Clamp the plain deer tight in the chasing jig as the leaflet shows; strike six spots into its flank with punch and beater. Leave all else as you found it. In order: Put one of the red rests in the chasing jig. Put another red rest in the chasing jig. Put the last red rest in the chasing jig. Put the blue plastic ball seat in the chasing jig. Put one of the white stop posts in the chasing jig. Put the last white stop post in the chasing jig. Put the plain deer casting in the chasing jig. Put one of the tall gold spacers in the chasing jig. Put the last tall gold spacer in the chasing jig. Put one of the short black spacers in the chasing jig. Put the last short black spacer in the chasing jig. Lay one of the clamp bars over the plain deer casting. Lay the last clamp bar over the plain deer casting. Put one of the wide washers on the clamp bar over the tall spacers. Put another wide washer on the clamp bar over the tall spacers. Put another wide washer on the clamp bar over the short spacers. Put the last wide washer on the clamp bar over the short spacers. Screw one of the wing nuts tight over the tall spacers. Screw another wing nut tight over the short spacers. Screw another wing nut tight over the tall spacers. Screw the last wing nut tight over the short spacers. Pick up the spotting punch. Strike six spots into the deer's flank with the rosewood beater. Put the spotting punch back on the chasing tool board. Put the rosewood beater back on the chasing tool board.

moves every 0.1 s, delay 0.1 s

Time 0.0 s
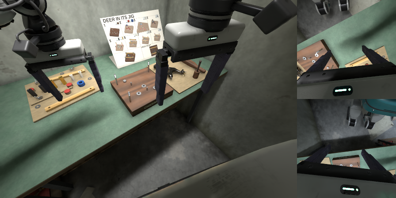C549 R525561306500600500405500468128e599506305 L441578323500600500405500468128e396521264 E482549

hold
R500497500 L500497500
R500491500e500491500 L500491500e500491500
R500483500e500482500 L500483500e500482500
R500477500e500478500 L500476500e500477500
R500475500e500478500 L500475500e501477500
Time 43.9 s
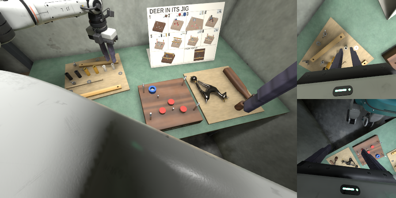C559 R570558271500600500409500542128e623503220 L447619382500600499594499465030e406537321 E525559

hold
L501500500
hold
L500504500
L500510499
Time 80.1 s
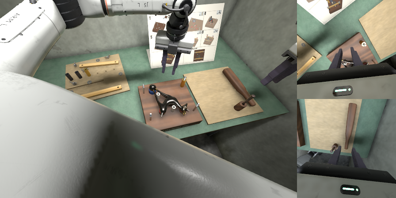C559 R627598329500600500597500523044e609523257 L517604349501600500597500475034e441531331 E525559

L441506511499501501500
L441505511
L441505512500501500500
L440505512e454499483
L440505512500501501500
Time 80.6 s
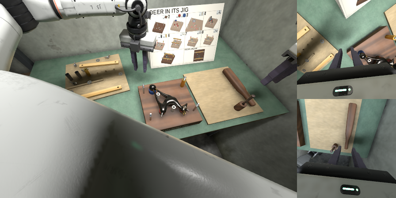C559 R627598329500600500597500523044e609523257 L484607355501600500596499473034e412532325 E525559

L441505512
L441506512500501501500
L441505512
L441505512500501500500
L441505513
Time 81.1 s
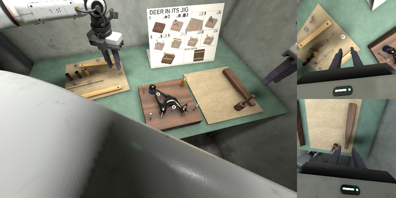C559 R627598329500600500597500523044e609523257 L452610361500600500596500472034e393534312 E525559

L440505513500501501500
L440505512
L444506511500501501500
L449506510500501500500
L462510508
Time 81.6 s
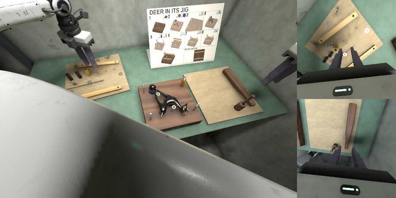C559 R627598329500600500597500523044e609523257 L420613368500600500595500470034e383535302 E525559

L480515504
L493515501
hold
L500501501
hold
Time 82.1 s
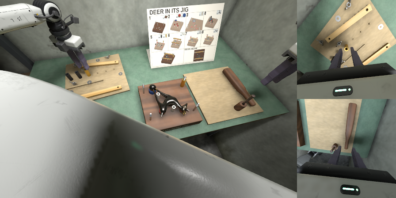C559 R627598329500600500597500523044e609523257 L412618369500600500595500470034e383536301 E525559

L500500500
L500504500
L500511501e502498504
L500516501
L500517501
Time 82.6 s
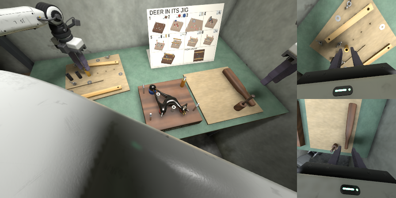C559 R627599329500600500597500523044e609523257 L412623370500600500595500470034e384536303 E525559

L500514499
hold
hold
L500499500500500500466
hold
hold
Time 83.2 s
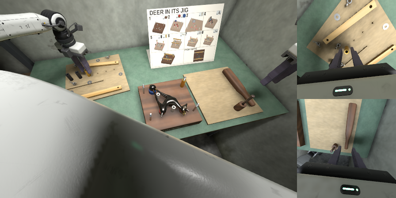C559 R627599329500600500597500523044e609523257 L412626369500600500595500470034e384537303 E525559

hold
hold
hold
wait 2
L501488500
L504477499
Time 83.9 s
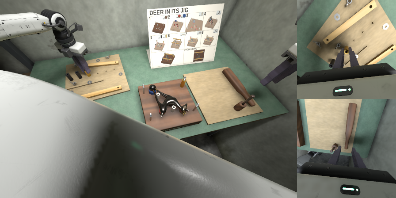C559 R627599329500600500597500523044e609523257 L412624369500600500595500469019e384536303 E525559

L517472492500503500500
L532473484500507500500
L543477478500509500500
L550481475499509500500
L553484473499510500500
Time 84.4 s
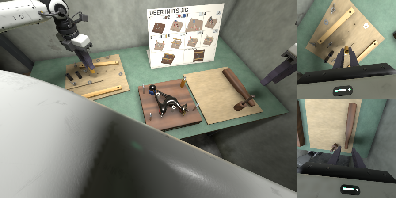C559 R627599329500600500597500523044e609523257 L430611361500600501591501458019e384534302 E525559

L553485473499510500500
Re500500500 L553485473499510500500e515494516
L553484474499510499500e519491519
L552484474500511499500
L552485473500511500500
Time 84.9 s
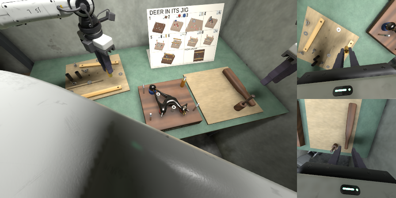C559 R627599329500600500597500523044e609523257 L459602346500600501581501441019e392531311 E525559

L553484473499510500500
L553485474499510499500
L551488475500510499500
L546491477500509500500
L534498482499506500500e531495514
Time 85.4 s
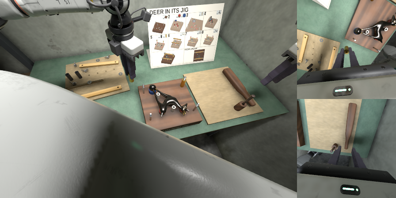C559 R627599329500600500597500523044e609523257 L487595333499600500569501427019e412528324 E525559

L521505490499503499500e517498507
L509506496
hold
hold
hold
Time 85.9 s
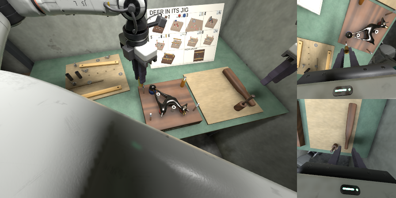C559 R627599329500600500597500523044e609523257 L492597330500600500567500425019e417528326 E525559

L504501503
L507502506
L506503505
L503504503501501500500
L501505501
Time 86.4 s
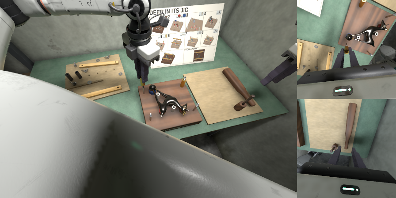C559 R627599329500600500597500523044e609523257 L494598332500600500566500425019e420528327 E525559

L500507500
L500515500
L500523500
L500528500
L500529500
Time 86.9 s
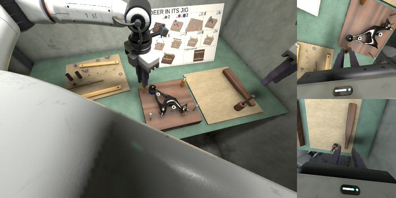C559 R627599329500600500597500523044e609523257 L495608332500600500566500425019e420533328 E525559

L500526500
L500520500
L500511500
hold
hold
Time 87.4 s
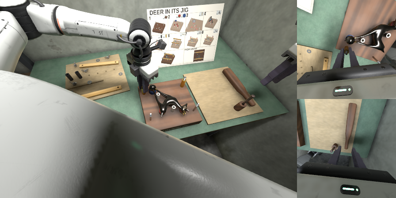C559 R627599329500600500597500523044e609523257 L495617332500600500566500425019e421537328 E525559

hold
L500500500
hold
hold
hold
L500500500500500500510
L500500500500500500508
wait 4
L500496500
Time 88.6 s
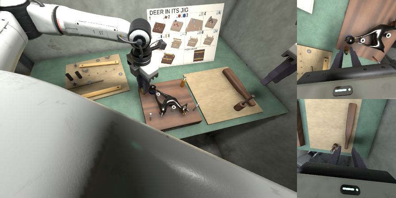C559 R627599329500600500597500523044e609523257 L495617332500600500566500425027e421537328 E525559

L500485500
L496474501500500500507
L488468504
L476472509
L459487515
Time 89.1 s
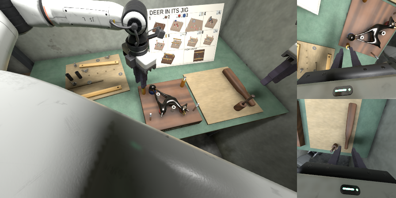C559 R627599329500600500597500523044e609523257 L489604334500600501566501425027e414532326 E525559

L446501519
L441507521
L441508521
L441508522
L440508522
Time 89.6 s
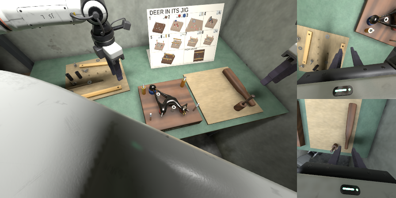C559 R627599329500600500597500523044e609523257 L458606345500600500566500425034e391534310 E525559

L440509521
L441509521
L441509522
L441508522
L441508522
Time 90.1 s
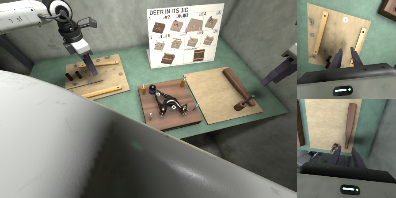C559 R627599329500600500597500523044e609523257 L425611357500600500566500425034e380535297 E525559

L443509521
L447509519
L457511515
L475515509
L490516504
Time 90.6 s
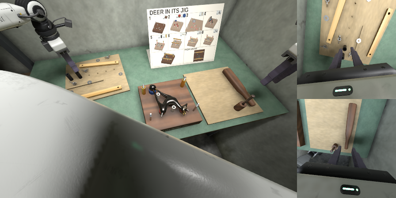C559 R627599329500600500597500523044e609523257 L401617365500600500566500425034e378535295 E525559

L498509502
hold
hold
L501508500
L501515500
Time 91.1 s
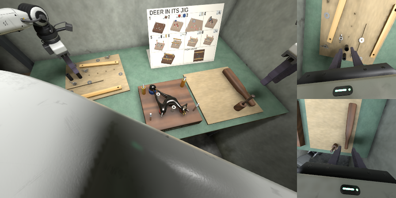C559 R627599329500600500597500523044e609523257 L400621366500600500566500425034e379536296 E525559

L501517500
L501515499
L501509500
L500503500
hold
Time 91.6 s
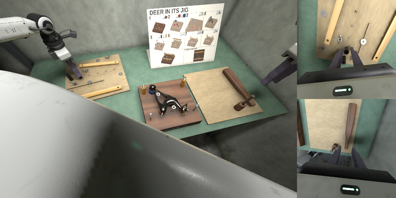C559 R627599329500600500597500523044e609523257 L400627365500600500566500425034e380537297 E525559

L500500500500500500466
L500500500
hold
hold
hold
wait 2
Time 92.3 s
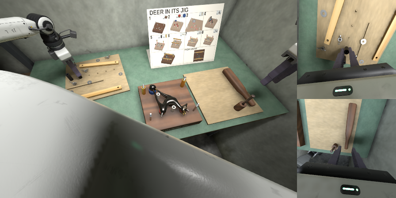C559 R627599329500600500597500523044e609523257 L400627365500600500566500425019e380537297 E525559

hold
L501489500
L505478498
L521476492
L537481485
L548483481
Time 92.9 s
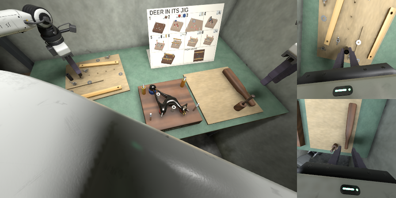C559 R627599329500600500597500523044e609523257 L409618362499600501566501425019e378535295 E525559

L553484478
L556484478
L556484478
L556484477
L556484477e517498522
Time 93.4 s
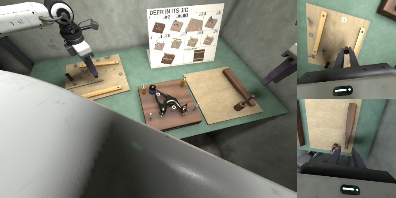C559 R627599329500600500597500523044e609523257 L439609350499600501566501425019e382536301 E525559

L556484477e521496526
L556485478
L555485478
L556484478499501499500
L556485477
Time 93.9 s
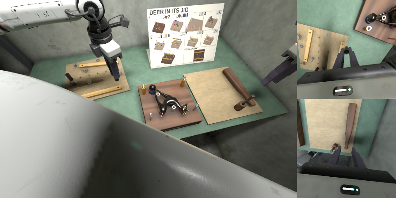C559 R627599329500600500597500523044e609523257 L470600338499600500565501424019e398534316 E525559

L556487477
L557491477e550495526
Re500500500 L558495477e554494522
L558499477
L557501477
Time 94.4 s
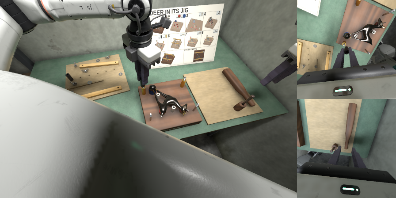C559 R627599329500600500597500523044e609523257 L501596325499600500565501424019e426532329 E525559

L558501477
L558501477
L558501477
L557502477
L555502478
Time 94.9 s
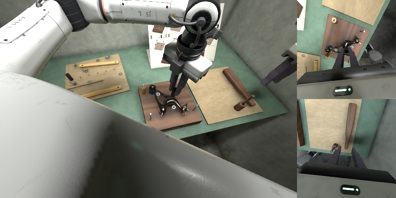C559 R627599329500600500597500523044e609523257 L532597313499600500565500424019e460533330 E525559

L551502480
L538505485
L523508491
L510506497
L503502500
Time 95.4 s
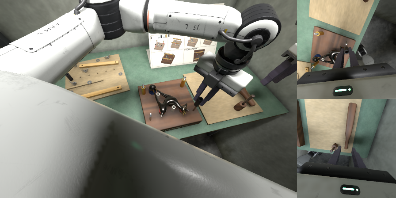C559 R627599329500600500597500523044e609523257 L550599306500600500565500424019e477534324 E525559

hold
hold
L504500505
L507501508
L506503507
L503504503
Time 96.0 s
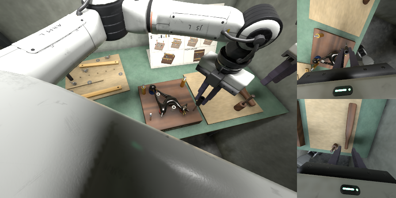C559 R627599329500600500597500523044e609523257 L552600308500600500565500424019e479534323 E525559

L501505501
L500508500
L500515500
L500523500
L500527500
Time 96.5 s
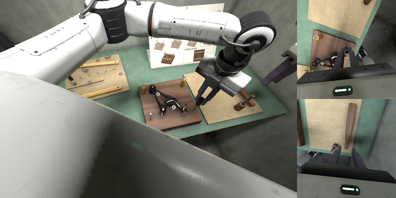C559 R627599329500600500597500523044e609523257 L553605308500600500565500424019e479538323 E525559

L500527500
L500524500
L500519500
L499510500
hold
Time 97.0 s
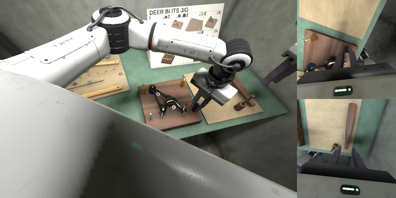C559 R627599329500600500597500523044e609523257 L553618308500600500565500424019e479543323 E525559

L499501501
hold
L499501501500500500510
L499501500500500500508
hold
hold
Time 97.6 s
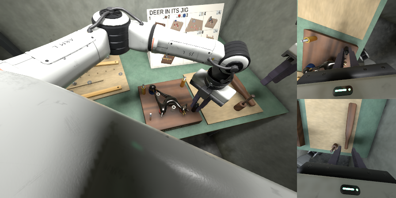C559 R627599329500600500597500523044e609523257 L552618308500600500565500424029e479543323 E525559

L501498500
L501487500
L499475501500500500507
L489468504
L476468508
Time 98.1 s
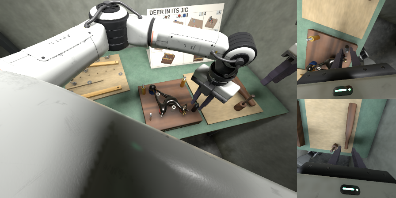C559 R627599329500600500597500523044e609523257 L551609309500600500565500424027e477539324 E525559

L459479514
L445492518
L439498519
L439499519
Re500500501 L439499520e439495503
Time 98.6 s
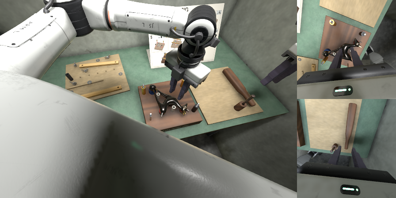C559 R627599329500600500597500523044e609523257 L523603318501600500565499424034e448536331 E525559

L439500520
L439500520
L439500520
L439501519
L439503519
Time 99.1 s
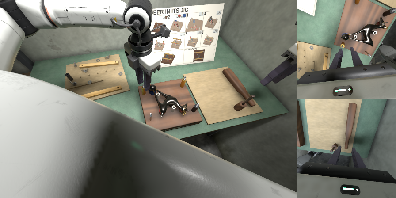C559 R627599329500600500597500523044e609523257 L489603329501600500565499424034e413535325 E525559

L439505520
L440506520
L440507520
L440507520
L440507520
